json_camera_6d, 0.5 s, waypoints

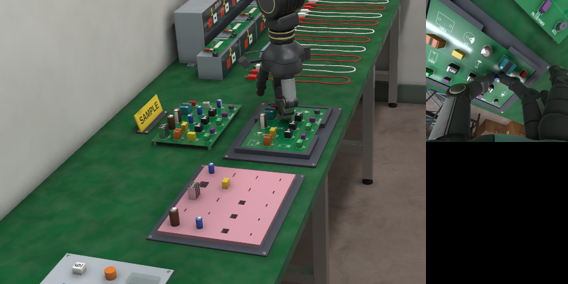R 169 -78 1688, 8 87 49, -19 -47 86, 9, tips 0 -18 176, 30 111 167, 0 14 178, -30 111 167. Camera 736, -9 -89 -45
{"arm": {"position": [0.169, -0.078, 1.688], "rotation": [-0.979, 0.160, -0.127, -0.188, -0.470, 0.863], "gripper": 0.009, "thumb": [0.000, -0.018, 0.176], "index": [0.030, 0.111, 0.167], "middle": [0.000, 0.014, 0.178], "ring": [-0.030, 0.111, 0.167]}}

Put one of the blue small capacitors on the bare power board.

{"arm": {"position": [0.169, -0.078, 1.688], "rotation": [-0.979, 0.159, -0.127, -0.188, -0.470, 0.863], "gripper": 0.008, "thumb": [0.000, -0.018, 0.176], "index": [0.030, 0.111, 0.167], "middle": [0.000, 0.014, 0.178], "ring": [-0.030, 0.112, 0.167]}}
